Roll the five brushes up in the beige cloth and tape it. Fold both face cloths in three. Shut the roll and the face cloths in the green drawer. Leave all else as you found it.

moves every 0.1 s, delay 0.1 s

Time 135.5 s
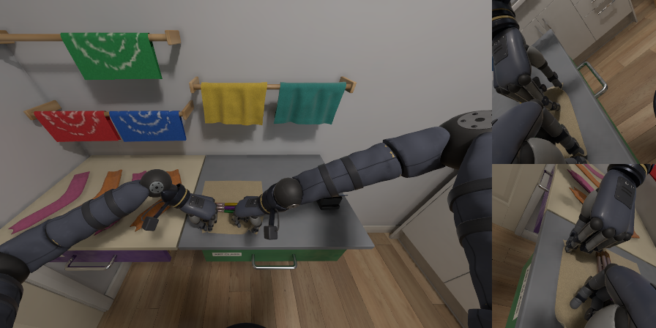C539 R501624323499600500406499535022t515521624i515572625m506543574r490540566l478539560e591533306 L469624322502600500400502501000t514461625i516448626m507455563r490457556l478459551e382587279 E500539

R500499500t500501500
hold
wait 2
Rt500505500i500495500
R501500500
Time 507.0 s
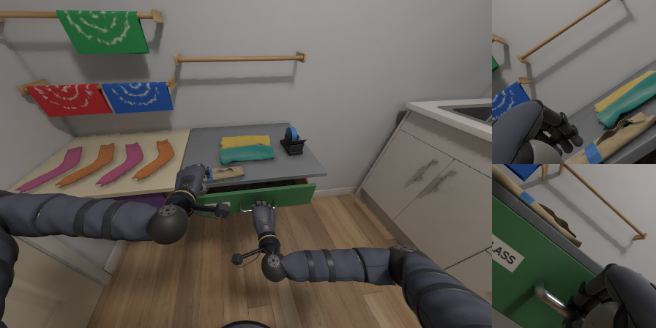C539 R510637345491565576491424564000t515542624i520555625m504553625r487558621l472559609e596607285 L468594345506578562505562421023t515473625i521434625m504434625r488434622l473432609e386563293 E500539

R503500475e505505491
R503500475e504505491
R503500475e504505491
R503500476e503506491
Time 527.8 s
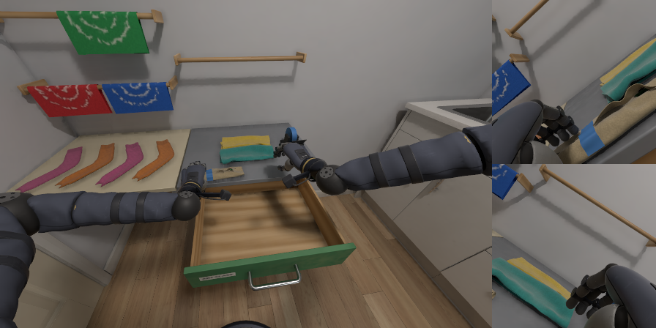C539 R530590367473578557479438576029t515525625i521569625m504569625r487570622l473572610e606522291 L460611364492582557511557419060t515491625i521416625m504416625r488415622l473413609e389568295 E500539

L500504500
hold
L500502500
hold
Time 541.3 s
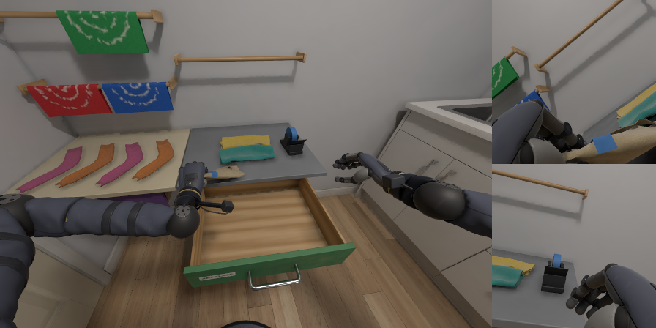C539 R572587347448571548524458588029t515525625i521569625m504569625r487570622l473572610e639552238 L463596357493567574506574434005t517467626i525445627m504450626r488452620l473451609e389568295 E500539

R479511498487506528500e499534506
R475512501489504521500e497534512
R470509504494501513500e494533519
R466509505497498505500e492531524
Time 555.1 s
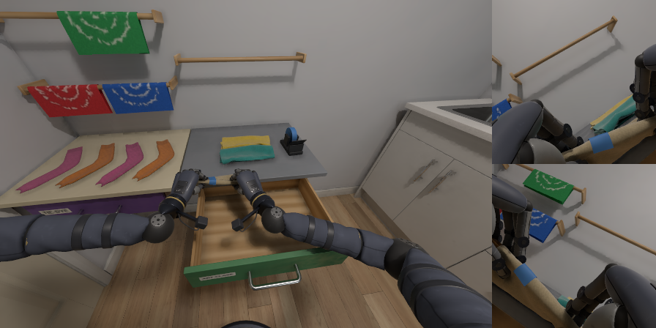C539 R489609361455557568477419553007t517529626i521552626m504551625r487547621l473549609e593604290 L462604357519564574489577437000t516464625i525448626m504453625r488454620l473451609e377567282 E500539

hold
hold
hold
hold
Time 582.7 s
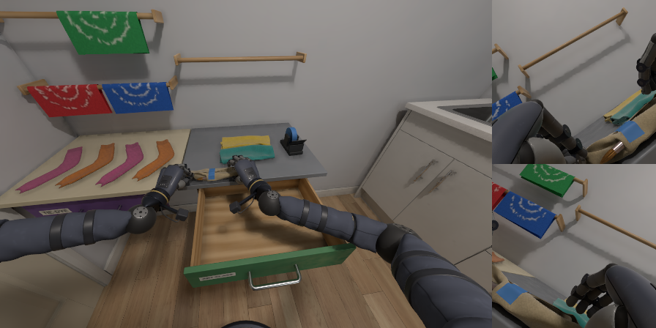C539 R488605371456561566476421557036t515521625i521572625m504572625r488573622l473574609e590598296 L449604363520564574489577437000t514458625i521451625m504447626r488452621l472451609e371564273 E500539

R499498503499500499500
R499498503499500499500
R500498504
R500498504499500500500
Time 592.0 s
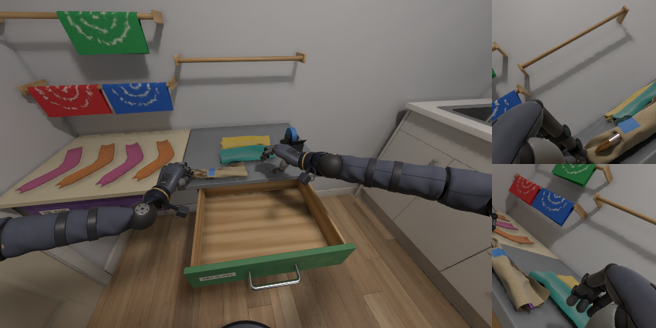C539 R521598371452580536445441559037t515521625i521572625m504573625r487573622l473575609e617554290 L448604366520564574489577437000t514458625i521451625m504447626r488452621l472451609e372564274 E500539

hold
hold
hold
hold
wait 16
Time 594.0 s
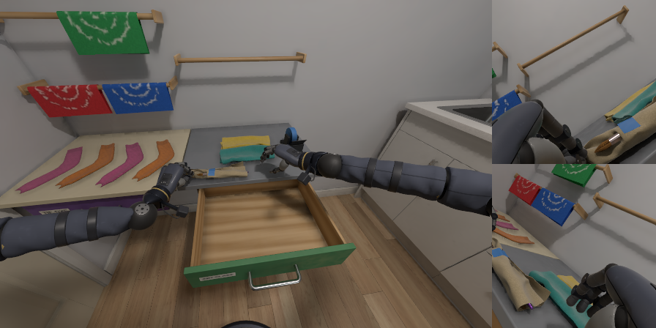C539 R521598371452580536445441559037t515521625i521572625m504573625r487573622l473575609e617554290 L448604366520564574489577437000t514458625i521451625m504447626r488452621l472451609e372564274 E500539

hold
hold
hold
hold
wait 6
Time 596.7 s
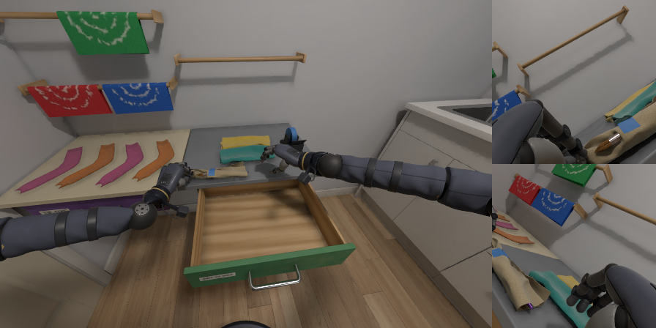C539 R521598371452580536445441559037t515521625i521572625m504573625r487573622l473575609e617554290 L448604366520564574489577437000t514458625i521451625m504447626r488452621l472451609e372564274 E500539

hold
hold
hold
hold
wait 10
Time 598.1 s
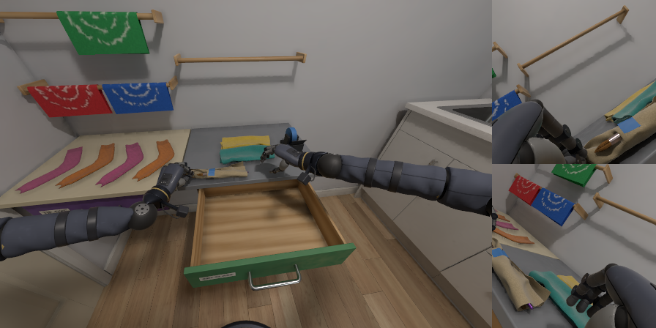C539 R521598371452580536445441559037t515521625i521572625m504573625r487573622l473575609e617554290 L448604366520564574489577437000t514458625i521451625m504447626r488452621l472451609e372564274 E500539

hold
hold
hold
hold
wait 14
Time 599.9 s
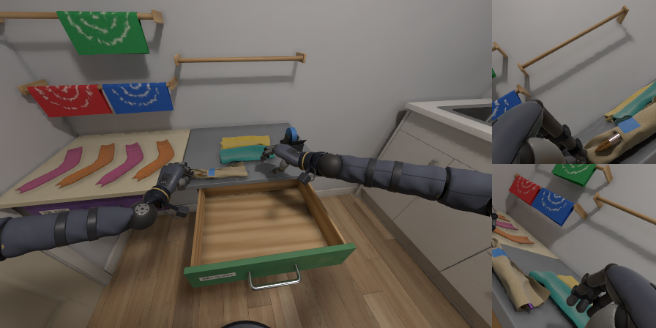C539 R521598371452580536445441559037t515521625i521572625m504573625r487573622l473575609e617554290 L448604366520564574489577437000t514458625i521451625m504447626r488452621l472451609e372564274 E500539

hold
hold
hold
hold
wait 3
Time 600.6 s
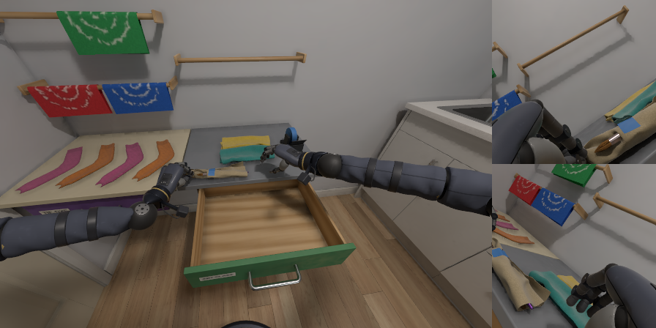C539 R521598371452580536445441559037t515521625i521572625m504573625r487573622l473575609e617554290 L448604366520564574489577437000t514458625i521451625m504447626r488452621l472451609e372564274 E500539

hold
hold
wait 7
Rt500498500i499504501m500497499
Rt500489501i498514502m501485490r500490496l501497499
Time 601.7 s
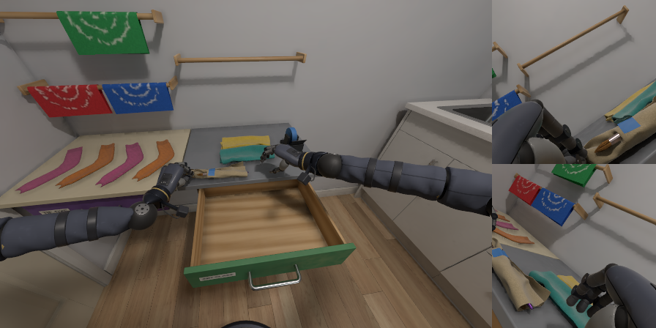C539 R521598371452580536445441559037t515521625i521573626m504572625r487573622l473575609e617554290 L448604366520564574489577437000t514458625i521451625m504447626r488452621l472451609e372564274 E500539

Rt500477501i496521501m501475473r501476482l503481493
Rt500473499i495526498m501477462r502470462l506467476
Rt501478497i496520496m501487466r502479452l505471459
Rm501496478r501492469l502485463
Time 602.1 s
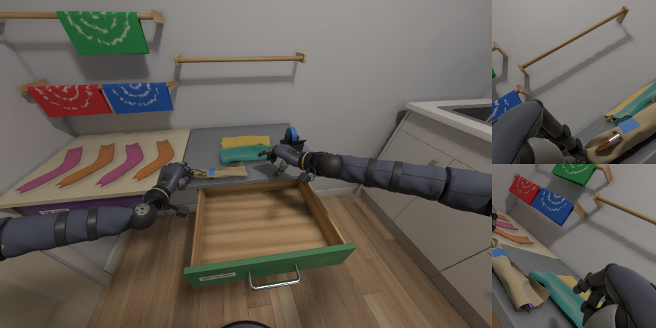C539 R521598371452580536445441559066t515493624i516602625m505544586r489541582l478541584e617554290 L448604366520564574489577437000t514458625i521451625m504447626r488452621l472451609e372564274 E500539

hold
Rm500500495r500500498l501500494
Rr500500498l501500498
R500500500499500500500t500513502i500492501r500500496l500501496
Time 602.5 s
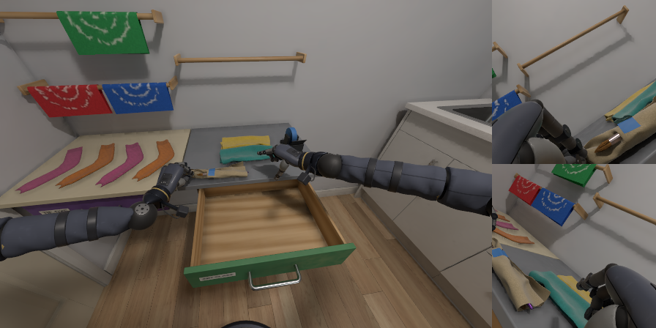C539 R522598371452580536445441559071t516488623i515603625m506544575r490540569l479538563e617554290 L448604366520564574489577437000t514458625i521451625m504447626r488452621l472451609e372564274 E500539

R499501500499501499500t500517502i500488501
R496501501498504498500i500490500
R494502501497506498500t499509499
R493503501497508497500t499509499i499493499l501500500
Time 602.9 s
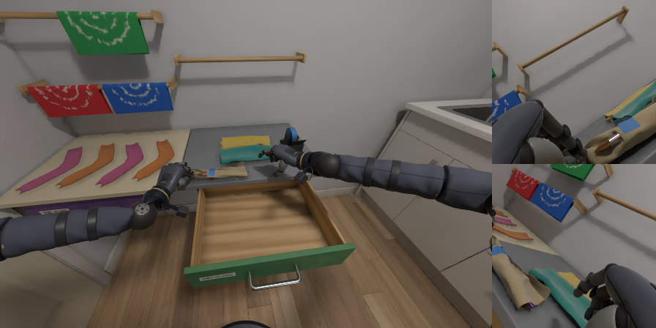C539 R520598372456582536447444564047t515505625i515590626m506544575r490540566l478539560e616554292 L448604366520564574489577437000t514458625i521451625m504447626r488452621l472451609e372564274 E500539

R493504501496509496500t500511500i500489500
R492503501496509496500t500512500i500489500
R492503502496509497500t500510500i500489500
R492504501496509497500t500509500i500488500e488496510 Le500500500
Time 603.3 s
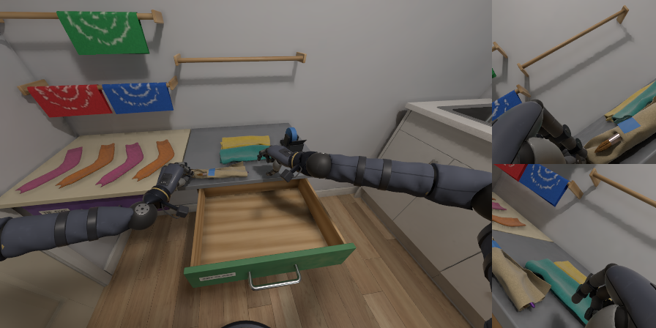C539 R517600372465587536453451574027t515519624i515577626m506544575r490540566l479539560e612555295 L448604366520564574489577437000t514458625i521451625m504447626r488452621l472451609e372564274 E500539

R493504502495510496500t500508500i500488500e487494511
R492503502495510496500t500509500i500488500e485494512
R492504502496510496500t500508500i500494500
R492504502496509496500t500504500i500496500
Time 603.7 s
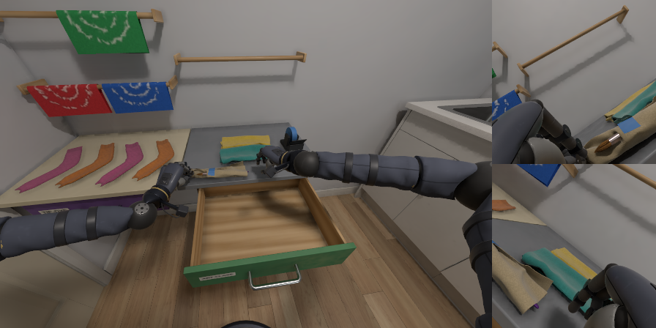C539 R514602373475591534463459583010t515529625i515564626m506543574r490540566l479539560e606552300 L448604366520564574489577437000t514458625i521451625m504447626r488452621l472451609e372564274 E500539

R492504502496509496500t500500499i500497499
R492504502496509496500t501504498i501493498m500500498r500501499l500500499
R492504502495510496500t500502500i500499500m501500500r500501500l500499500
R492503502495510496500l500499500
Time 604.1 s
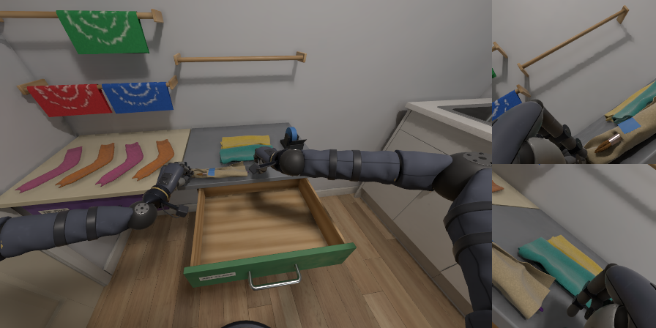C539 R511604374485594530473467590004t515532623i516559625m506543573r490540565l479539559e598551305 L448604366520564574489577437000t514458625i521451625m504447626r488452621l472451609e372564274 E500539

R492503502496509496500m500500501r500500501l500500501
R492504502496509496500
R493504502496509497500
R494502501497507497500
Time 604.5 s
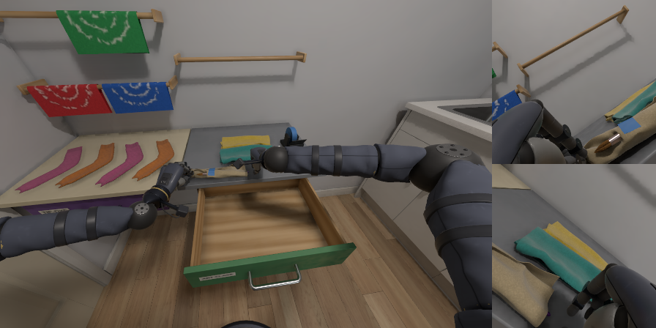C539 R508606375494596526484474595005t515532624i516561626m506543574r490540566l478539560e590550309 L448604366520564574489577437000t514458625i521451625m504447626r488452621l472451609e372564274 E500539

R496501501498504498500
R498501500499502499500
hold
hold
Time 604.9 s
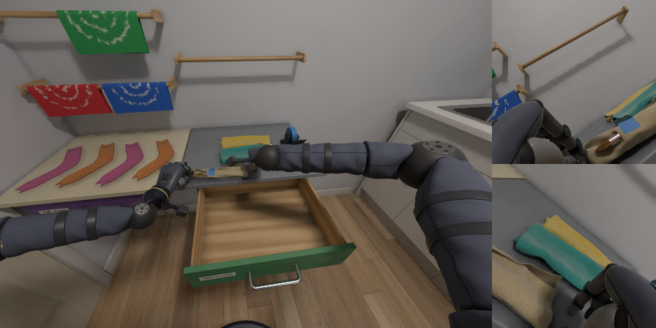C539 R507606375497597524488476596005t515532624i516561626m506543574r490540566l478539560e587549311 L448604366520564574489577437000t514458625i521451625m504447626r488452621l472451609e372564274 E500539

hold
hold
hold
hold
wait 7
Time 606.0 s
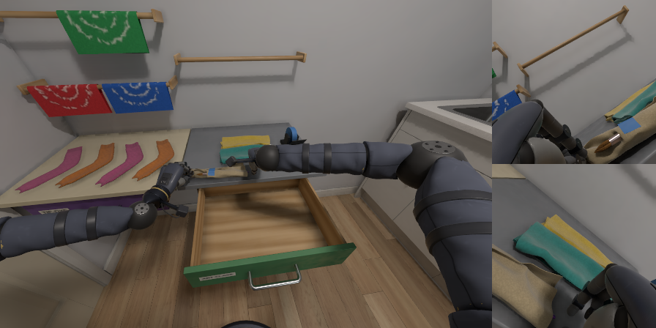C539 R507606375497597524488476596005t515532624i516561626m506543574r490540566l478539560e587549311 L448604366520564574489577437000t514458625i521451625m504447626r488452621l472451609e372564274 E500539

hold
hold
hold
hold
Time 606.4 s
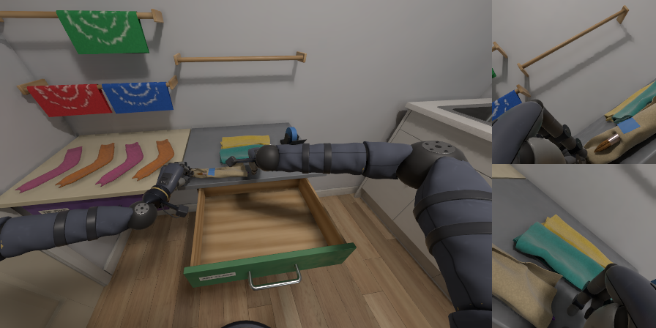C539 R507606375497597524488476596005t515532624i516561626m506543574r490540566l478539560e587549311 L448604366520564574489577437000t514458625i521451625m504447626r488452621l472451609e372564274 E500539

Rt500501500i500499500
R499501501499500500500t500502500
R497503501
R496505500498500500500t500501500
R496506500497500499500
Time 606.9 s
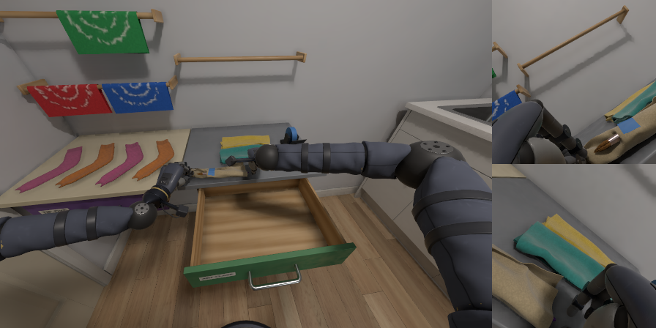C539 R507607375497597523488477597003t515534624i516560626m506543574r490540566l478539560e586550311 L448604366520564574489577437000t514458625i521451625m504447626r488452621l472451609e372564274 E500539

R495503500
R495501500e494497502
R495500499
R496500499
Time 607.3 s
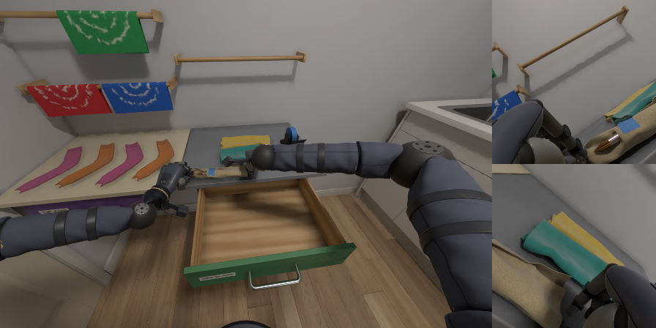C539 R505609375497598520487479597003t515534624i516560626m506543574r490540566l478539560e583550312 L448604366520564574489577437000t514458625i521451625m504447626r488452621l472451609e372564274 E500539

hold
hold
hold
L501502500
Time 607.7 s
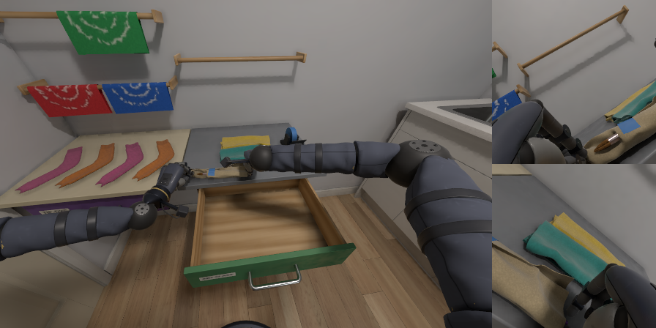C539 R504609375497598521487479597003t515534624i516560626m506543574r490540566l478539560e583550312 L448604366520564574489577437000t514458625i521451625m504447626r488452621l472451609e372564274 E500539

L501504500
L502504500
L503504500
L504503500
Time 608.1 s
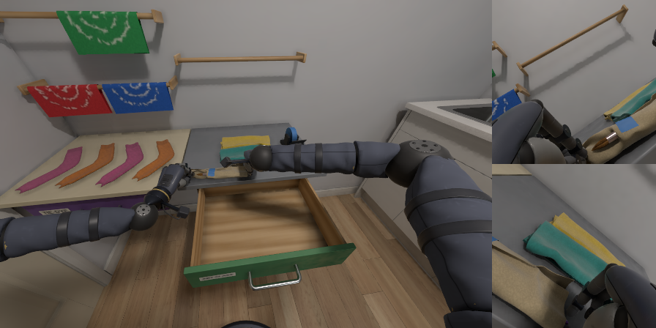C539 R504609375497598521487479597003t515534624i516560626m506543574r490540566l478539560e583550312 L449606366520564574489577437000t514458625i521451625m504447626r488452621l472451609e372565275 E500539

L505501501
L506500501
L506500500
L506500500
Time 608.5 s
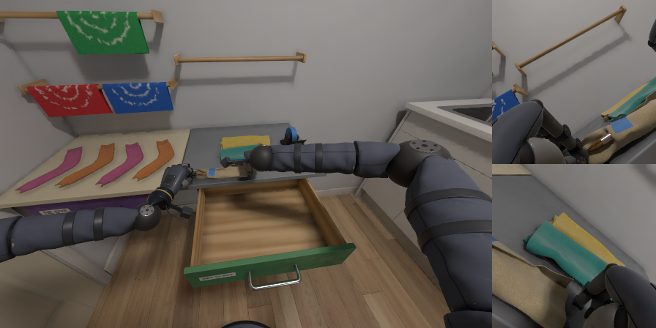C539 R504609375497598521487479597003t515534624i516560626m506543574r490540566l478539560e583550312 L451606366520564574489577437000t514458625i521451625m504447626r488452621l472451609e374566277 E500539

L506500501t502491497
L506500501t502494498i500503499m500503499
L504500500
L502500500
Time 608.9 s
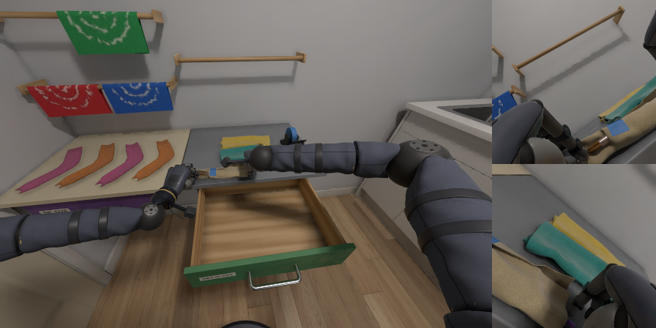C539 R504609375497598521487479597003t515534624i516560626m506543574r490540566l478539560e583550312 L453606366520564574489577437000t514459625i521451625m504448626r488452621l472451609e375566278 E500539

hold
hold
hold
hold
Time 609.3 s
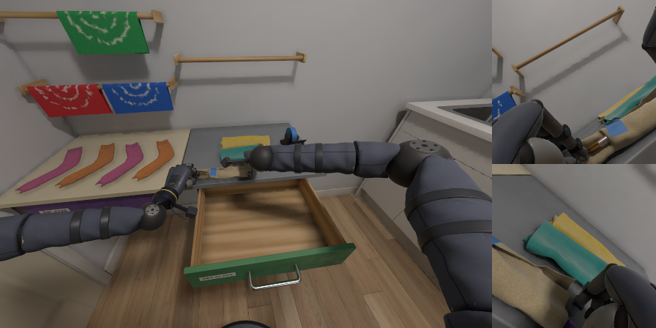C539 R504609375497598521487479597003t515534624i516560626m506543574r490540566l478539560e583550312 L453606366520564574489577437000t514459625i521451625m503448626r488452621l472451609e375566279 E500539

hold
hold
hold
hold
Lt502493498
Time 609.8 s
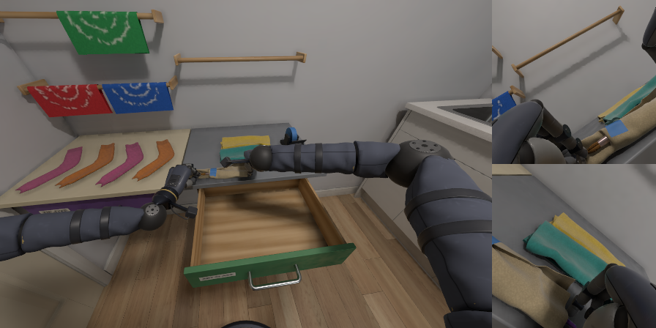C539 R504609375497598521487479597003t515534624i516560626m506543574r490540566l478539560e583550312 L453606366520564574489577437000t514459625i521451625m503448626r488452621l472451609e375566279 E500539

hold
Li499504499
Lt502492498
hold
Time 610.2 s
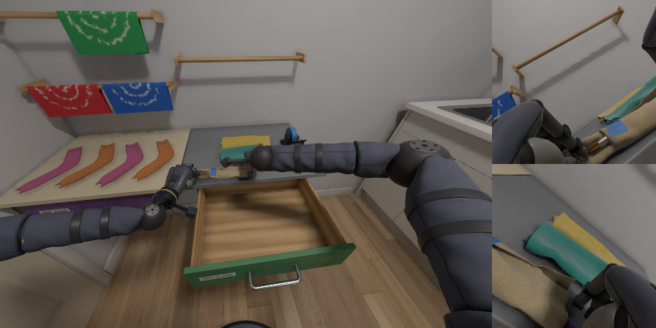C539 R504609375497598521487479597003t515534624i516560626m506543574r490540566l478539560e583550312 L453606366520564574489577437000t514459625i521450625m503448626r488452621l472451609e375566279 E500539

hold
hold
R501500500 Lt502492497
R502500499
R502500499
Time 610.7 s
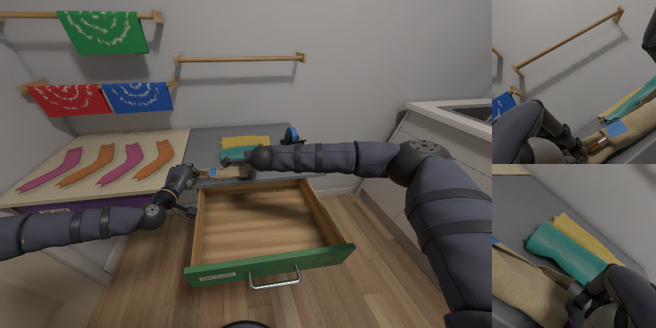C539 R504609375497598521487479597003t515534624i516560626m506543574r490540566l478539560e583550312 L453606366520564574489577437000t514458625i521450625m503448626r488452621l472451609e375566279 E500539

R502500499 Li500505498
Lt502491497
hold
hold
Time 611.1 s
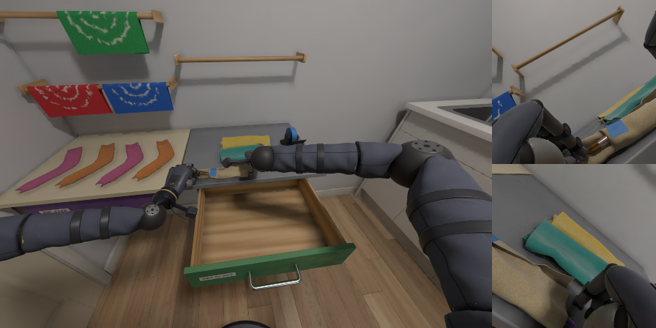C539 R505609374497598521487479597003t515534624i516560626m506543574r490540566l478539560e583550312 L453606366520564574489577437000t514458624i522451625m503448626r488452621l472451609e375566279 E500539

Rt500505500i501495500
hold
Rt500505500i501494500
Rt499505500i500494500 Lt502490497i499505498m501503498
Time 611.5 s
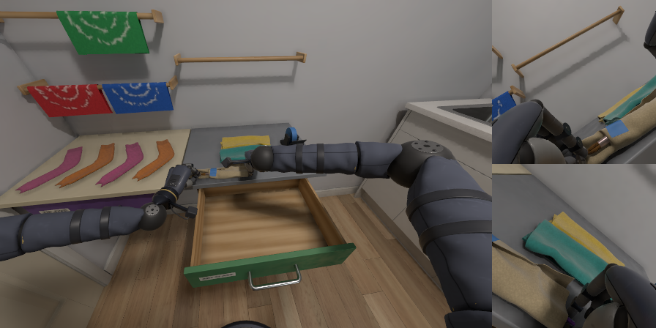C539 R505609374497598521487479597000t515538624i517556626m506543574r490540566l478539560e584550312 L453606366520564574489577437000t514458624i522451625m503448626r488452621l472451609e375566279 E500539

Rt499505500i500494499
Rt500502499i500497499
Rt501507498i501492498m500500499r500500499l501500499
Rt501512496i502488496m500500497r500500497l501500497
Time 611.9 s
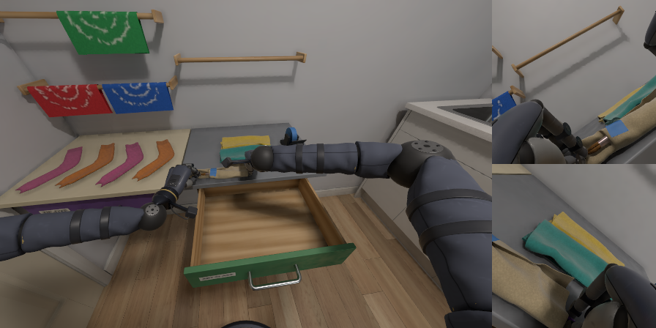C539 R505609374497598521487479597000t515539625i516553626m506543574r490540566l478539560e584550312 L453606366520564574489577437000t514457624i522450625m504447626r488452621l472451609e375566279 E500539

Rt501513495i502486495
Rm500500497r500500497l501500497
R501500500m500500497r500500497l501501497 L499499500
Rm500500497 L497498499
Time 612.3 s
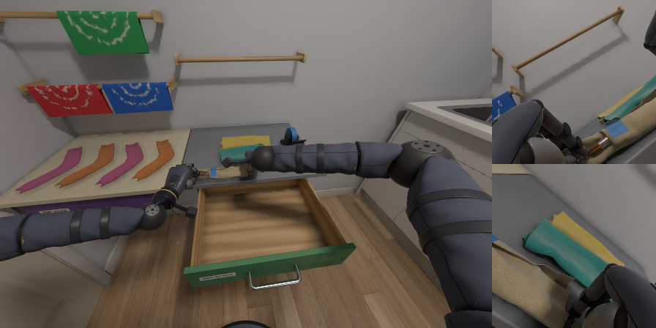C539 R505609374497598521487479597000t515541624i517551626m506544571r490540563l479539557e584550312 L453606366520564574489577437000t514457624i522450625m504447626r488452621l472451609e375566279 E500539

R502500500m500500497r500500497l500500498 L496498499
Rm500500497l500500498 L495498499
R502500500m500500497r500501497l500500498 L494497499
R502500500 L494497499
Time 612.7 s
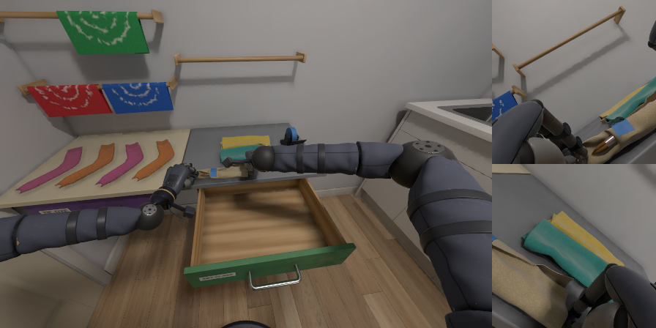C539 R505609374497598521487479597000t515541624i517551626m506544567r490540559l479540554e584550312 L451606366520564574489577437000t514457624i522450625m504447626r488452621l472451609e373566276 E500539

R502499500m500500497r500501498l500501498 L495498499
R502499500 L495499499
R503499500 L496499500
R504500500m500501499r500501499l500501499 Le499496500
